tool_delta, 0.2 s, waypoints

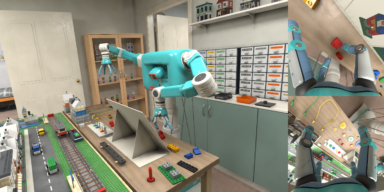R -319 115 1511, 0 100 -1, 57 -1 -82, 126, tips 0 -73 123, 72 0 123, 0 72 123, -72 0 123. L 76 428 1027, -1 100 -1, -83 -1 -55, 45, tips 0 29 123, 96 0 109, 0 -29 123, -97 0 108. Base. Camera 1269, -2 22 98, 100 8 0

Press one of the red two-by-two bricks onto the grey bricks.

R500500500t500500500i500500500m500500500r500500500 L500501500500500500501t500500500i499500501m500500500r501500500 B500500500
